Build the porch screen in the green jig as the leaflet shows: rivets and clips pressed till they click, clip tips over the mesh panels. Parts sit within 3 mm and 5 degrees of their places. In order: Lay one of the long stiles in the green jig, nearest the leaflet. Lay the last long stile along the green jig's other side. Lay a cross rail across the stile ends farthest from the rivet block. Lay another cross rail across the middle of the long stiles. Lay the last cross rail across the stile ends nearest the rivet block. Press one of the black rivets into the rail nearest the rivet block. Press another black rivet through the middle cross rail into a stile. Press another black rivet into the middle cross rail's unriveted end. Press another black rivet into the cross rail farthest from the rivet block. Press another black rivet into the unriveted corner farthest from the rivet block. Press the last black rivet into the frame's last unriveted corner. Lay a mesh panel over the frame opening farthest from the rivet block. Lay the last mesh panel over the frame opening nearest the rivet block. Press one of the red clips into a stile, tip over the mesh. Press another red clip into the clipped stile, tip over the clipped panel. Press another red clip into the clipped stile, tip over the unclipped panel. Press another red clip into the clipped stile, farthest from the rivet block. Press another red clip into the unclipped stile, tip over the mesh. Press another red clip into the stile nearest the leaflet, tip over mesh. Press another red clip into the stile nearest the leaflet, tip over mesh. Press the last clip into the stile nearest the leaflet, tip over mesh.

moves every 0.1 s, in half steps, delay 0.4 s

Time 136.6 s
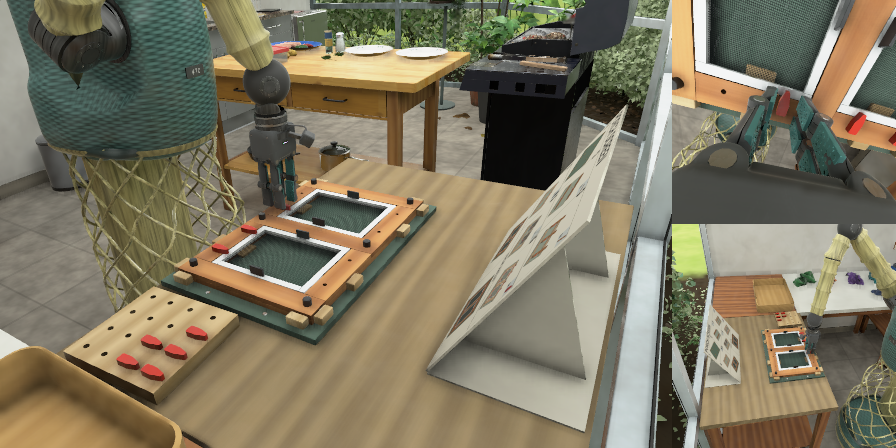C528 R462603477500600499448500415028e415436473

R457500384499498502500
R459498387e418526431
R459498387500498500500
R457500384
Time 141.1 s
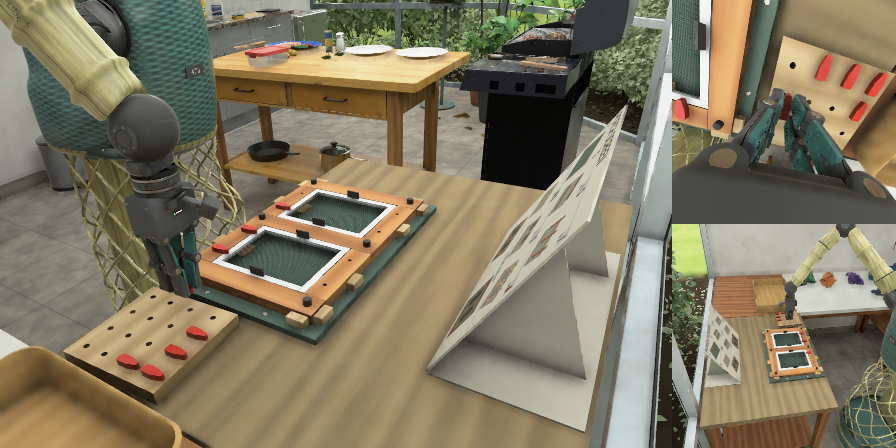C528 R435600401500600499451499413013e361452430

R546500617e578474552
R548500618e580476558
R549500616e578480563
R546500617502502501500e575484566
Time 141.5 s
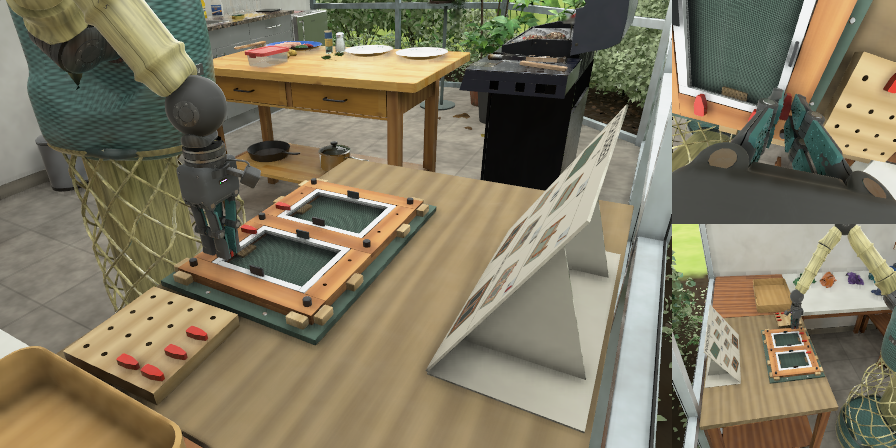C528 R445600426500600499450499413013e378444440

R546500617e572486567
R549498616e571488571
R549500616e568490572
R544506612e566496573
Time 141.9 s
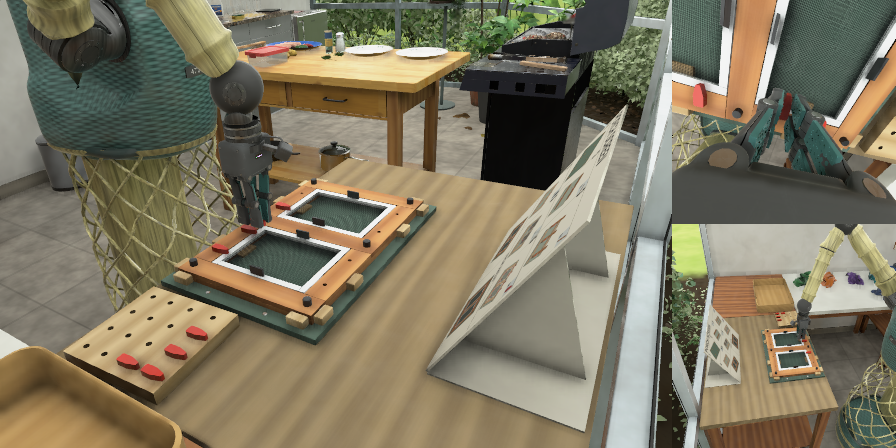C528 R454600448500600499450499414013e397438454

R541510602501502498500e562502567
R533508575e543504549
R521502545e523502528
R511498521e508502507
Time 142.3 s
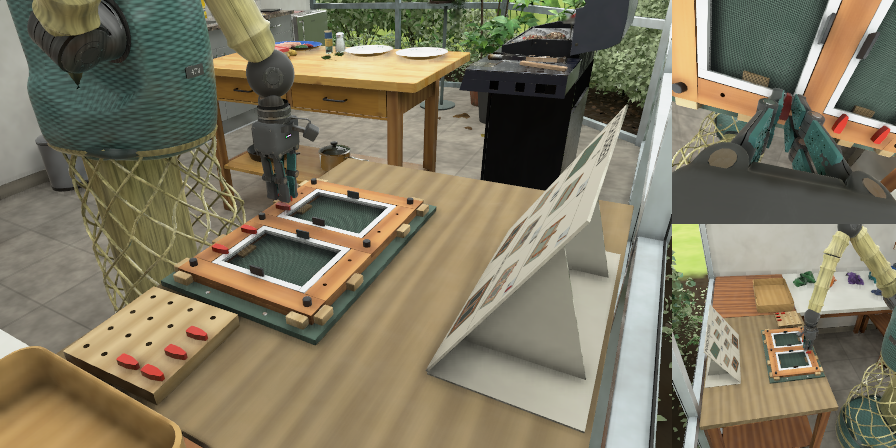C528 R466600477499600499449499414013e413435471

Re501500498
hold
hold
R500512500
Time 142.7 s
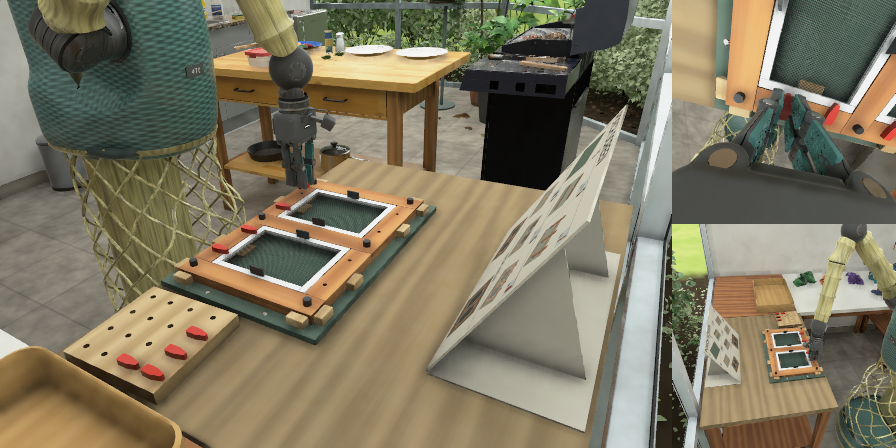C528 R473602494500600499448499415013e424436484

R500520500
R500518500
R500512500
R499508502
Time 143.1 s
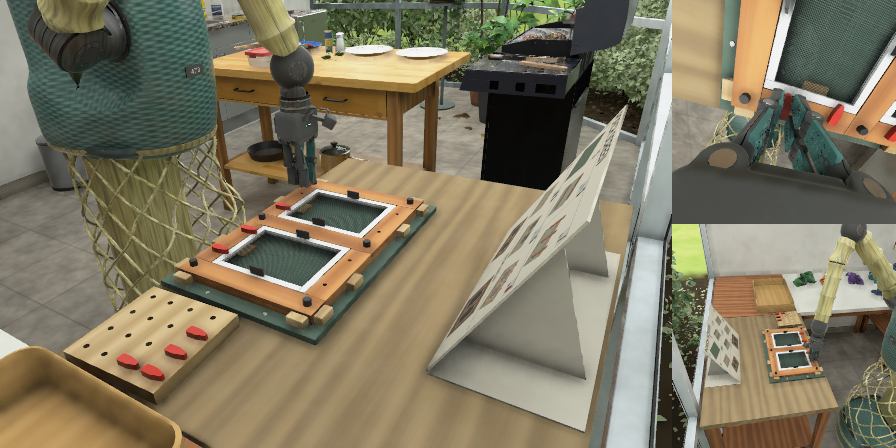C528 R473602495500600500448500415013e424436484

R499506502
hold
hold
hold
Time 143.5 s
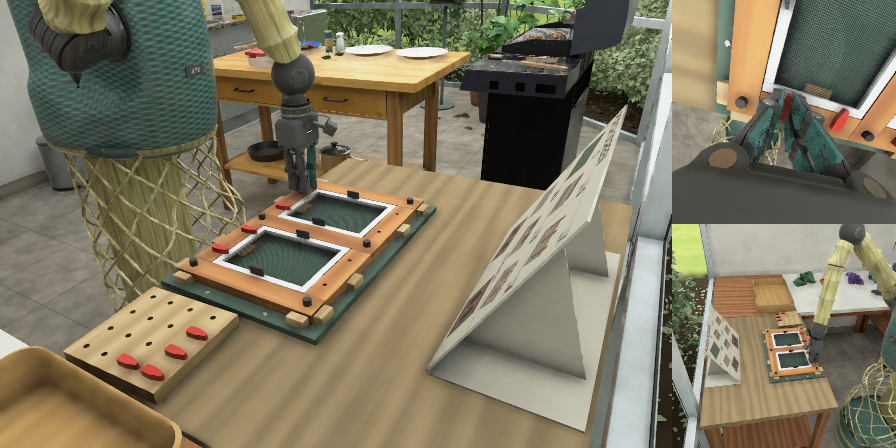C528 R473605495500600500448500415013e427438484

R500506500
R500512500
R500514500
R500516500
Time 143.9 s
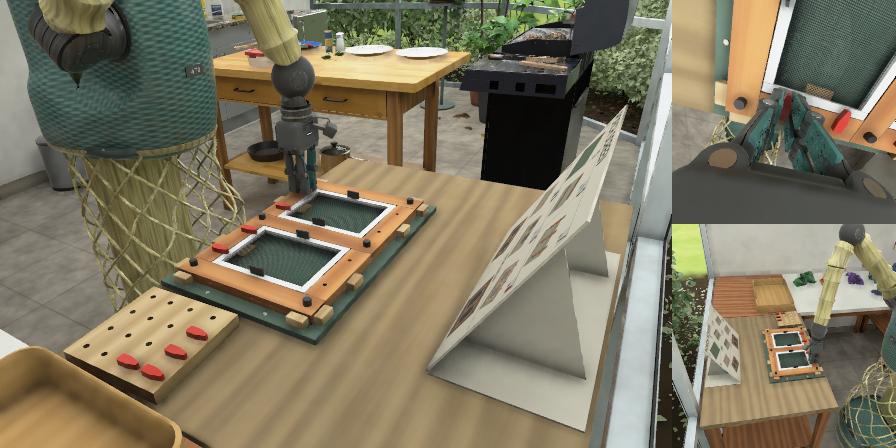C528 R473606495500600499448500415013e428438485

R500518500
hold
hold
R500510500
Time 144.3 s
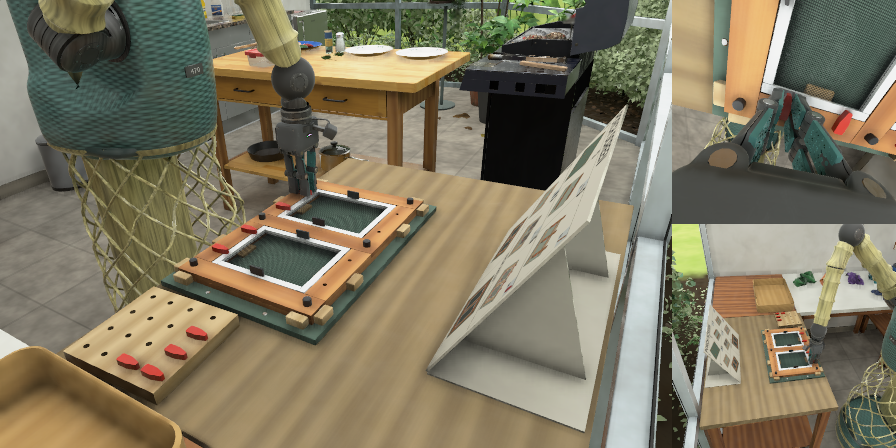C528 R473607495500600500448500415013e429439485

R500504500500500500515
R500502500
hold
hold
R499496502
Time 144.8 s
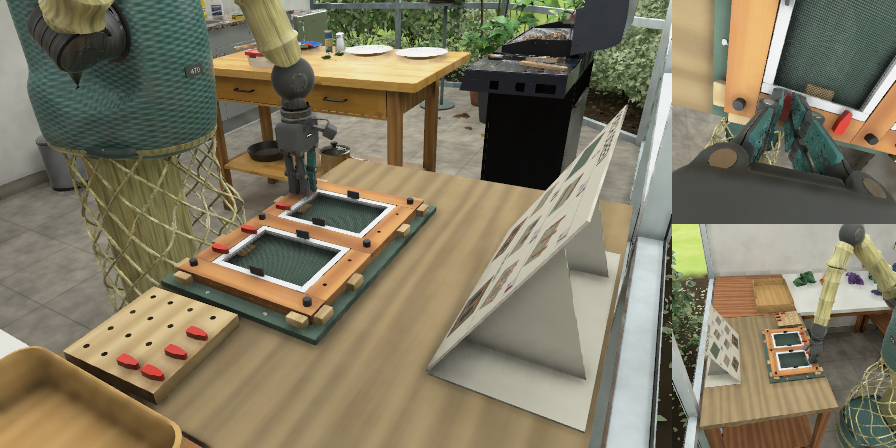C528 R473607495500600500448500415013e429439485

R498480499
R498462493
R492460471
R485472447
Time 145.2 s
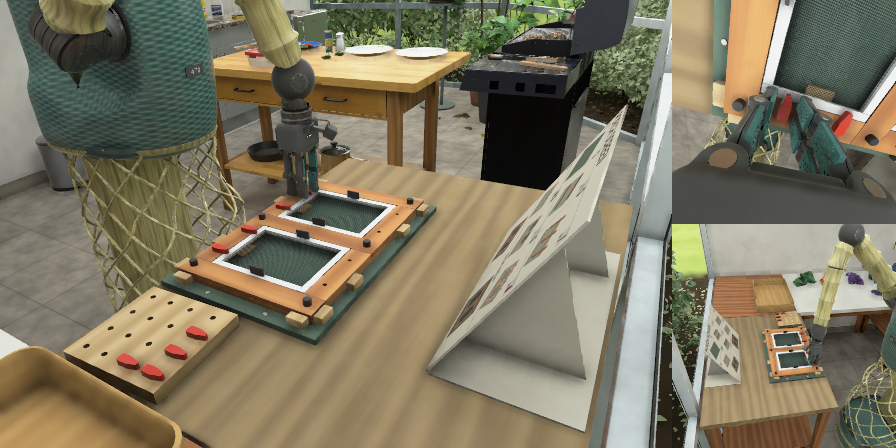C528 R473607495500600500448500414028e429439485

R477486416
R472496397e439512416
R468500386e432518411
R466500385499498502500
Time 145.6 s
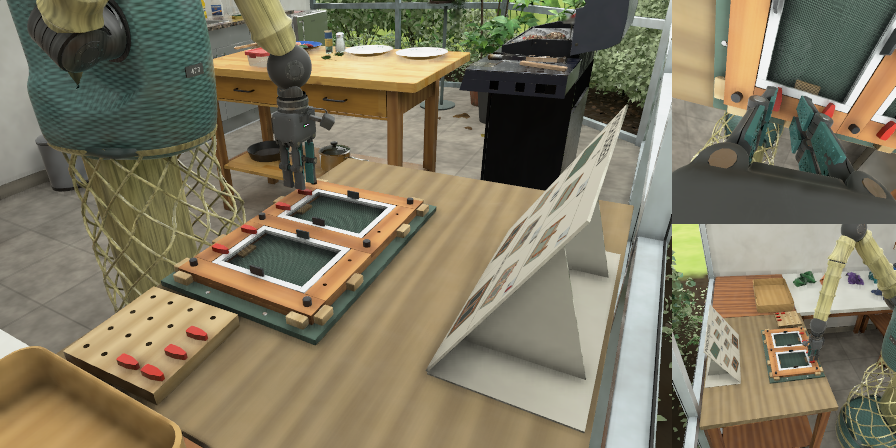C528 R472601492500600499448500415028e423435482

R468500386
R468500384500498500500
R468498384e428524431
R466500384e430526438
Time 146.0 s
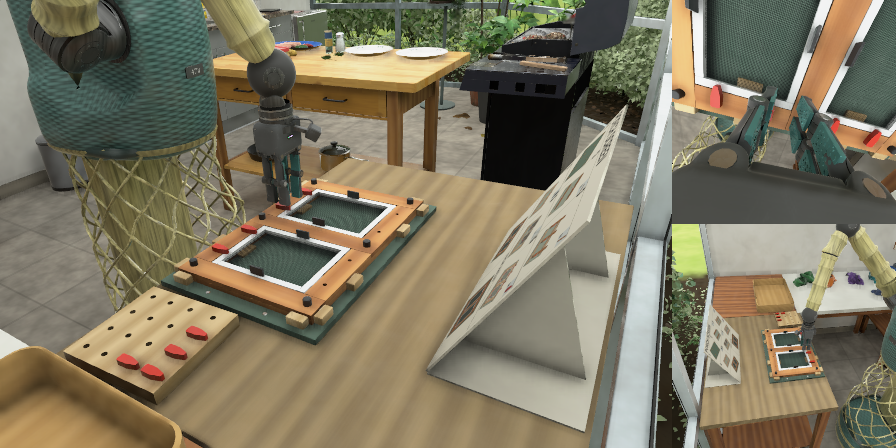C528 R465599467500600500448500414028e409437465

R466500384e432528443
R468498384497498501500e434530448
R468496384e437532452
R468498384e440534455
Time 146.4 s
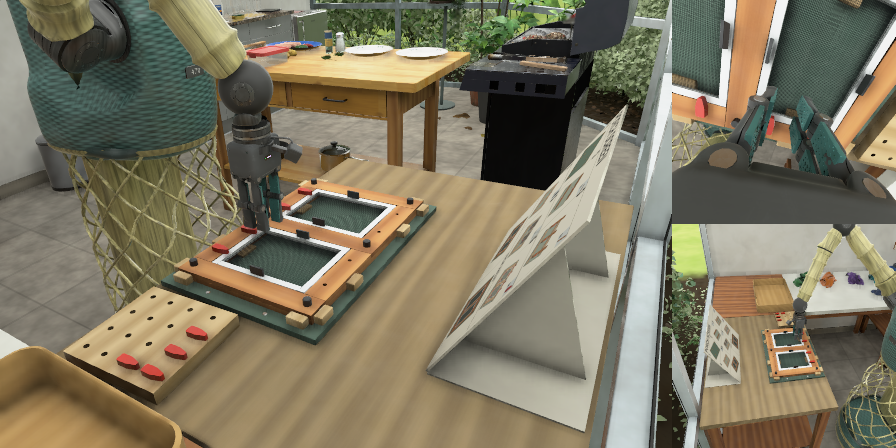C528 R458599442500600501449501414028e393442448

R466500384e443536458
R468502384498498499500
R470506391
R472512401
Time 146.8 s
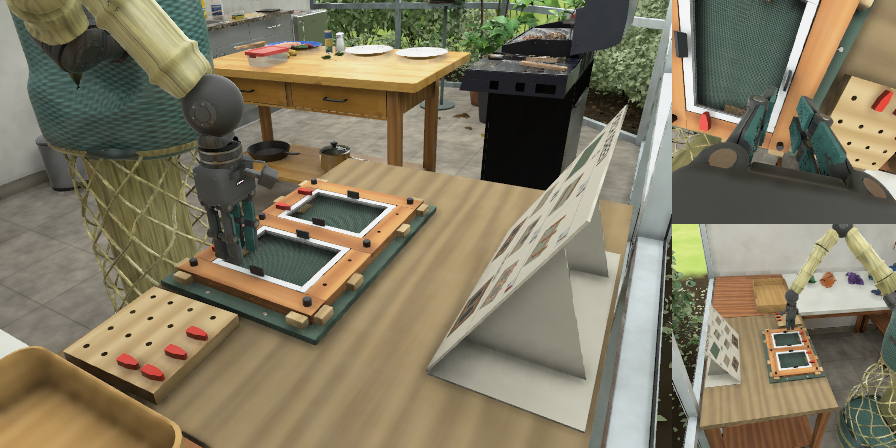C528 R450599416500600501450501413028e377449436

R479514427e482536476
R490514455e490526483
R497508481
hold
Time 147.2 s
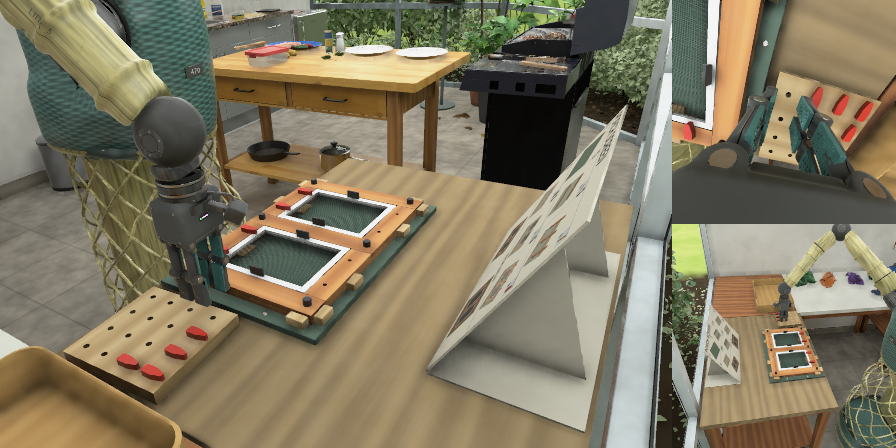C528 R443600394500600501451501413028e364458426

hold
hold
hold
hold
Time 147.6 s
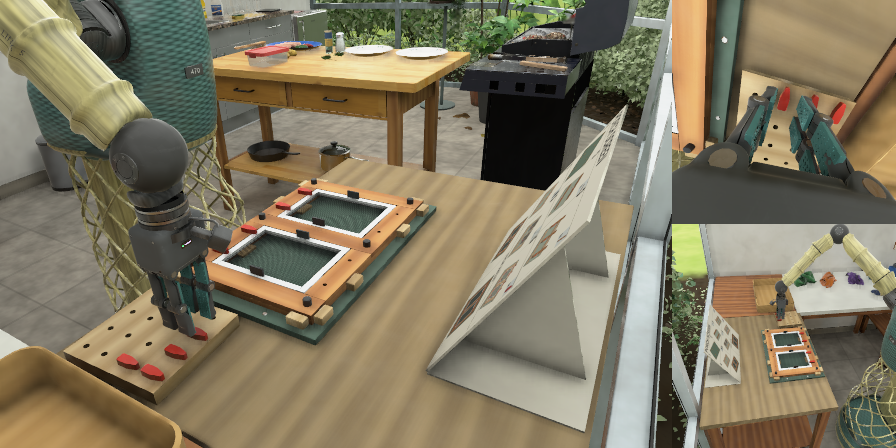C528 R440603382500600500451500413028e361464422

R499510502
R499522502500498500500
R499530502
R502528501
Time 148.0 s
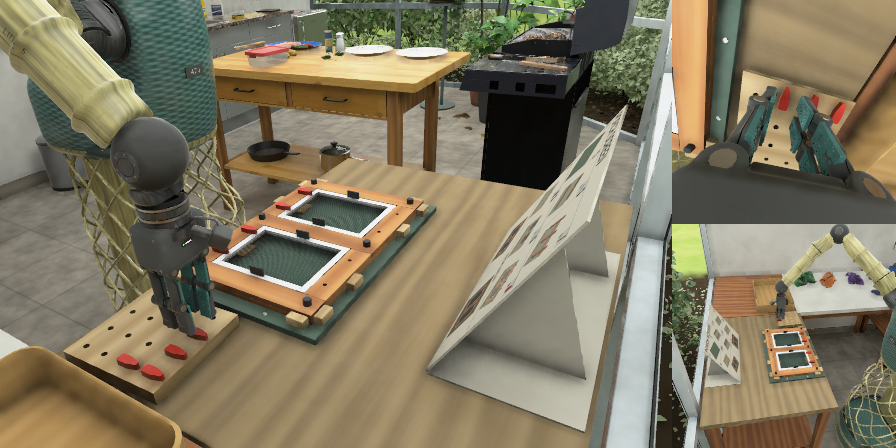C528 R440603382500600500451500413028e362464423

R502516501
hold
hold
R499498502500500500472
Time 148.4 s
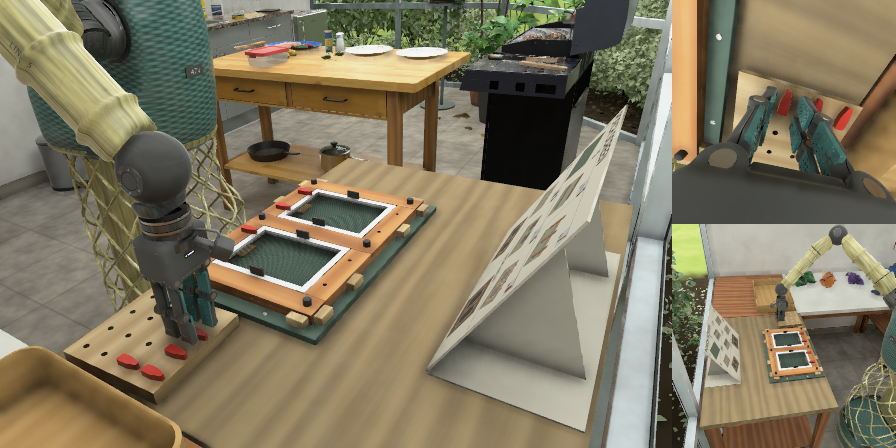C528 R440608382500600500452500412028e363466422

hold
hold
hold
hold
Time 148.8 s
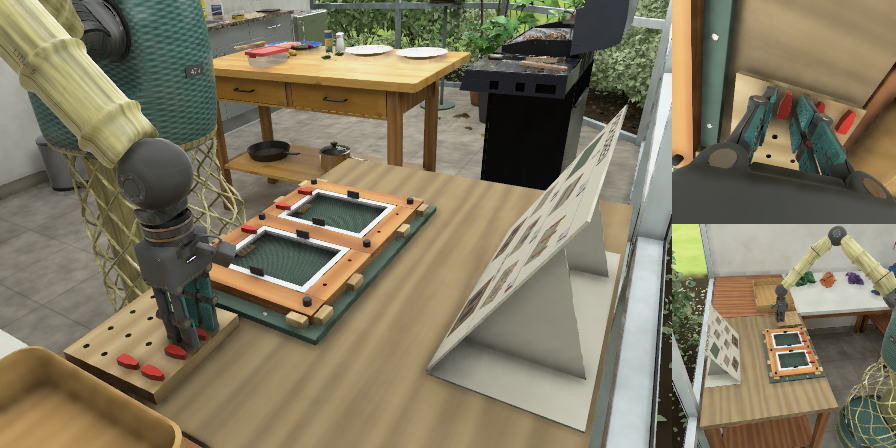C528 R440609382500600500452500412028e364467421

hold
R502476501
R501454503
R504450506499492502500e480482507
R510464508499480502500e484494502
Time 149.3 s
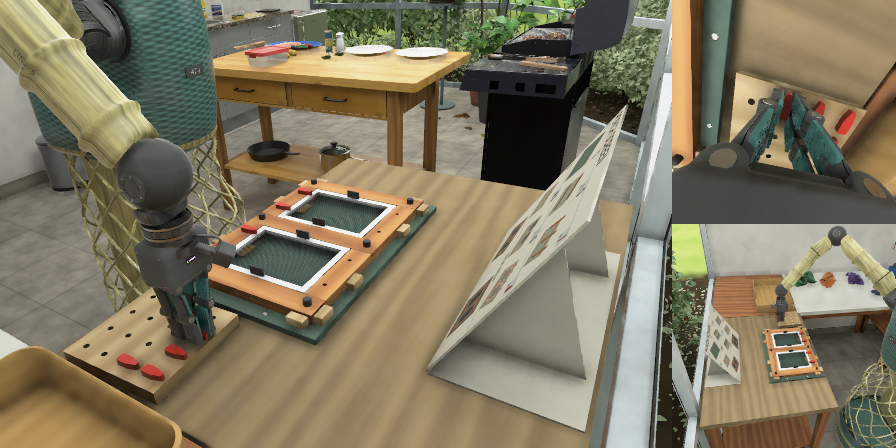C528 R440610382500600500452500412013e364467421

R525482512502456501500
R539496520502430501500
R545500527500416500500
R548498530501408498500e501534481
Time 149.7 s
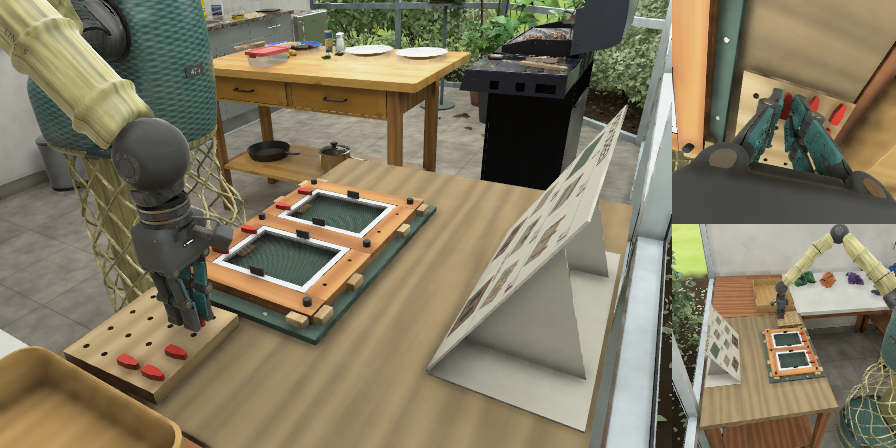C528 R440602383500600500454500411013e361464423

R550498531501404498500e501536481
R551500529501402498500e510534485
R551500529503402499500e516532487
R550500531503404499500e518530488
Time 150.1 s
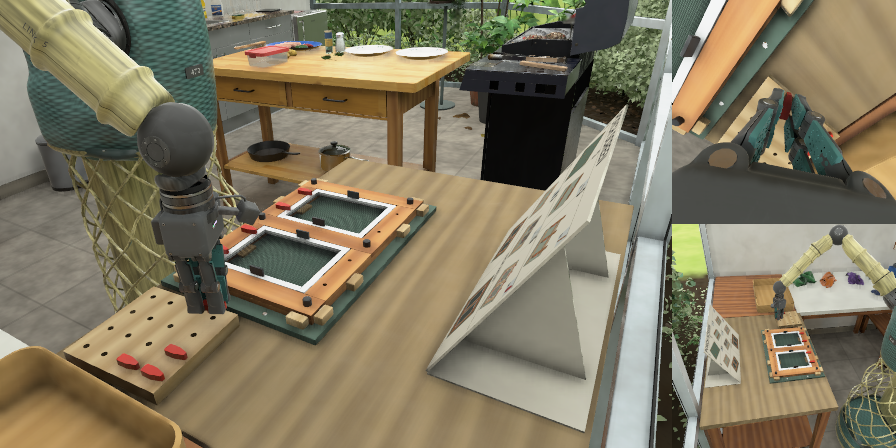C528 R448600386499600500500500400013e362467421

R548500530501402498500e521528491
R548500530501402498500e523528492
R551500529501402498500e524528492
R551500529501404498500e528526494
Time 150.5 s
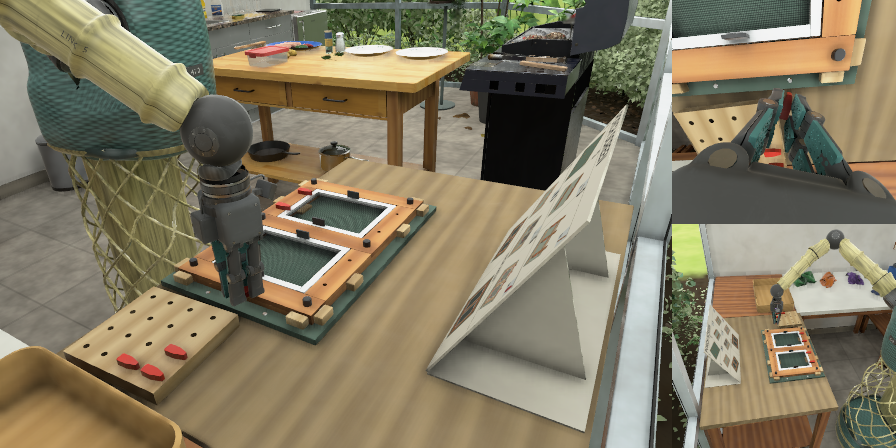C528 R459600392499600500568501427013e364474418

R549500528500404500500e529524497
R549500528501404498500e531524497
R547504527501406498500e531526497
R544508524501412498500e530524499
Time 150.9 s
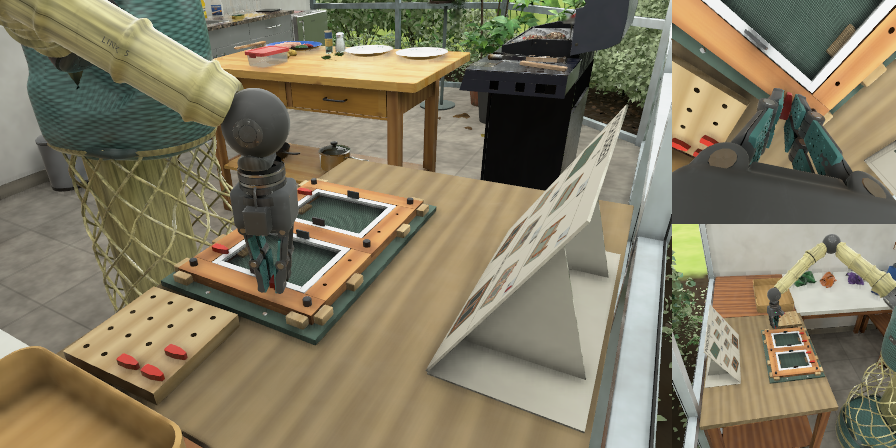C528 R470600399500600500600501493013e369480416

R533508520500434500500e526520500
R521504513500458500500
R510500506501480498500
hold
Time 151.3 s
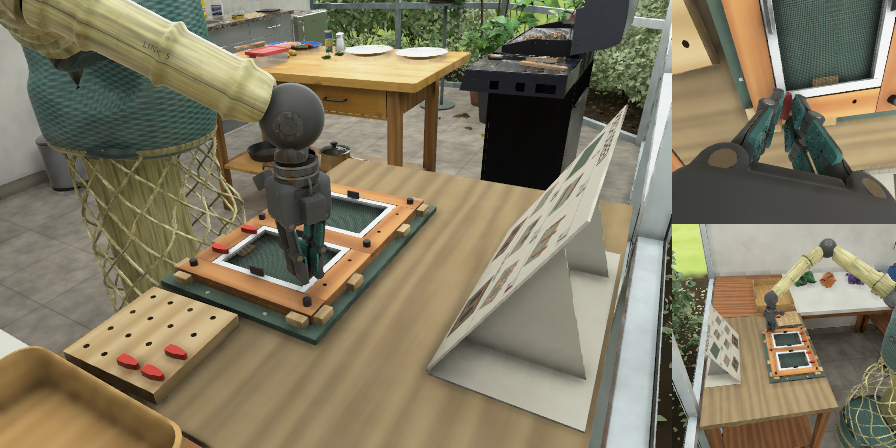C528 R480600404500600500584500554013e377486415

hold
R499510502
R499520502
R499518502
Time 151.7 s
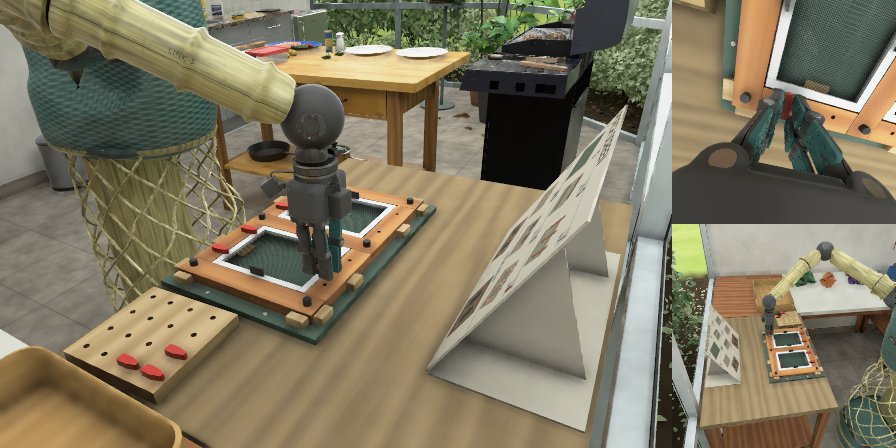C528 R486602407500600500552500585013e381489415

R500510500
R499506502
R499506502
hold
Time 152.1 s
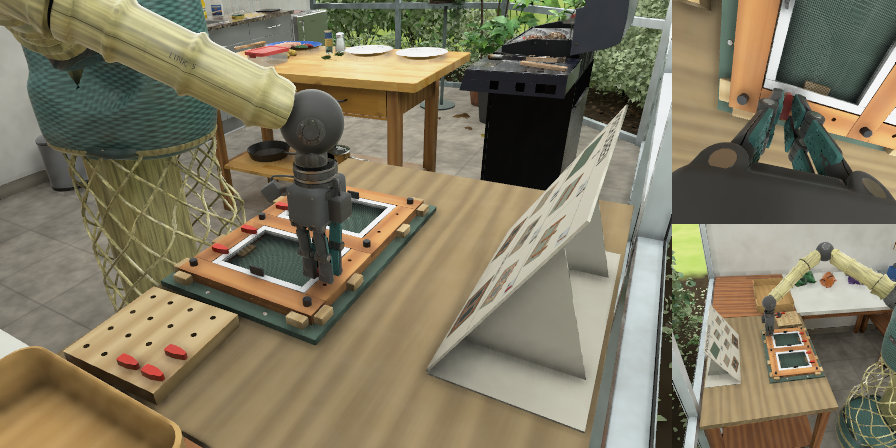C528 R486604407500600500552500585013e381490415

hold
hold
hold
hold
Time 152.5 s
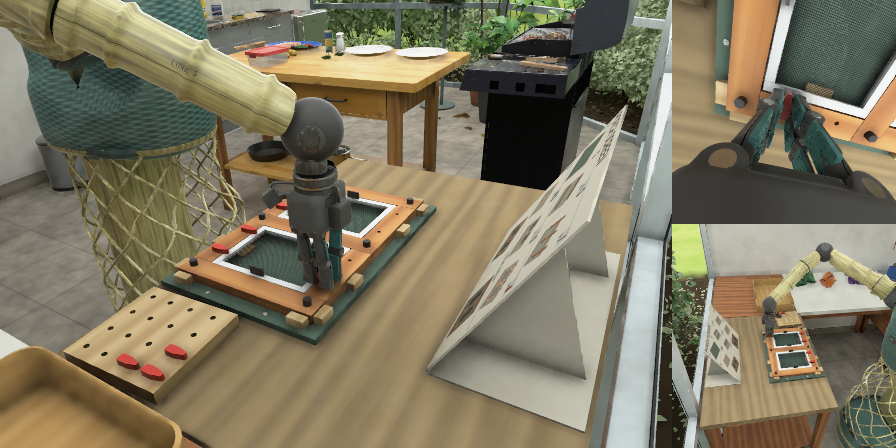C528 R486606407500600500552500585013e382491415

R501504503
R499512502
R500514500
R500518500
hold
R500518500
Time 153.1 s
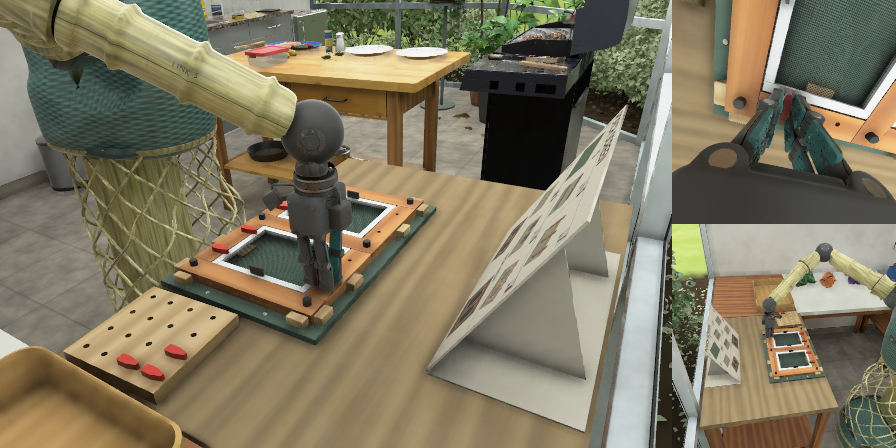C528 R486607407500600500552500585013e382491415

hold
hold
R500510500
R500502500501498503515
hold
